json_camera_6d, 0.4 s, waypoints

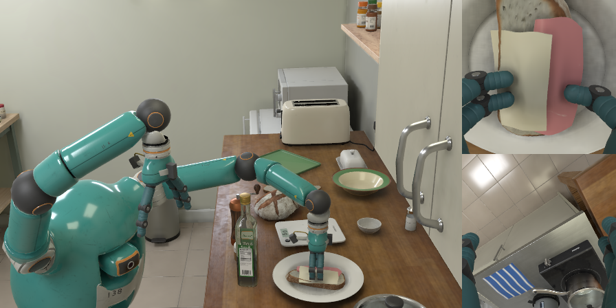R -151 138 1236, 5 93 36, 54 -32 77, 126, tips 0 -75 146, 12 74 147, -12 74 147. L 260 359 1657, 4 94 33, 21 -33 92, 48, tips 0 33 129, 12 -32 131, -12 -32 131. Base. Camera 1867, -4 -93 -36
{"right": {"position": [-0.151, 0.138, 1.236], "rotation": [-0.839, -0.159, 0.521, 0.543, -0.325, 0.775], "gripper": 0.126, "thumb": [0.000, -0.075, 0.146], "index": [0.012, 0.074, 0.147], "middle": [-0.012, 0.074, 0.147]}, "left": {"position": [0.260, 0.359, 1.657], "rotation": [-0.976, -0.030, 0.215, 0.213, -0.327, 0.921], "gripper": 0.048, "thumb": [0.000, 0.033, 0.129], "index": [0.012, -0.032, 0.131], "middle": [-0.012, -0.032, 0.131]}, "base": [0.000, 0.000, 0.000]}

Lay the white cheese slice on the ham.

{"right": {"position": [-0.151, 0.138, 1.236], "rotation": [-0.839, -0.159, 0.521, 0.543, -0.325, 0.775], "gripper": 0.126, "thumb": [0.000, -0.075, 0.146], "index": [0.012, 0.074, 0.147], "middle": [-0.012, 0.074, 0.147]}, "left": {"position": [0.260, 0.360, 1.658], "rotation": [-0.976, -0.029, 0.216, 0.213, -0.327, 0.921], "gripper": 0.036, "thumb": [0.000, 0.028, 0.130], "index": [0.012, -0.026, 0.131], "middle": [-0.012, -0.026, 0.131]}, "base": [0.000, 0.000, 0.000]}
